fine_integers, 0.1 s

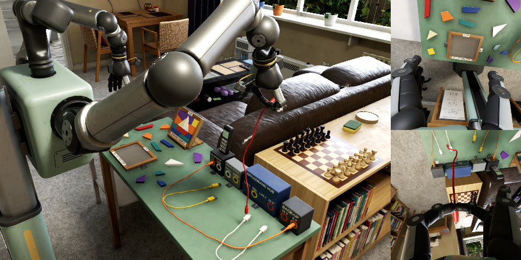R 522 -435 460, 34 9 -94, 6 99 11, 0, tips 0 -11 129, 23 86 142, 0 6 131, -23 78 145. L 414 254 300, 0 0 -100, 0 -100 0, 126, tips 0 76 145, 23 -74 147, 0 -74 147, -23 -74 147. Base. Camera -177 -974 857, 55 68 -49, 78 -63 0
52163,-43503,45953,1095,27927,1429,0,0,-1084,12907,2303,8626,14181,0,630,13107,-2303,7769,14493,41359,25384,29967,-31412,-11,32,12610,0,7574,14486,2303,-7404,14655,0,-7404,14655,-2303,-7404,14655,0,0,0

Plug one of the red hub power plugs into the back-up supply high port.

52160,-43503,45961,1095,27930,1426,0,0,-213,12389,2303,8841,14025,0,-780,12188,-2303,7778,14486,41357,25375,29969,-31411,-11,31,12610,0,7574,14486,2303,-7404,14655,0,-7404,14655,-2303,-7404,14655,-5,6,-2
